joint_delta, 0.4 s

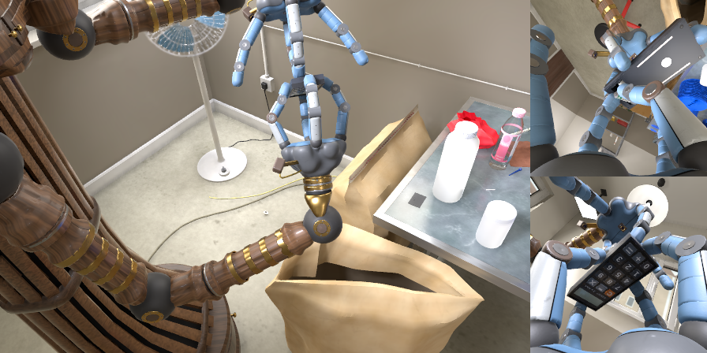R joints 3 14 -9 100 141 -68 10, 622 -21 501, 0 62 79, 100 0 0, 55, tips 0 -39 178, 58 1 178, 0 36 179, -96 1 180. L joints 35 82 -57 111 103 -84 -12, 607 -29 548, 3 -64 -77, -1 77 -64, 2, tips 0 11 178, 118 0 176, 0 -11 178, -123 0 174. Torso joints 350. Camera 534 -713 933, -2 72 -69, 99 -7 -11

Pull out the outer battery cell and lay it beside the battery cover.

R500500500500500500500485t499526488i455502482m502455471r553502498 L501502504498504497499498t500471478i497500501m500540466r504500502
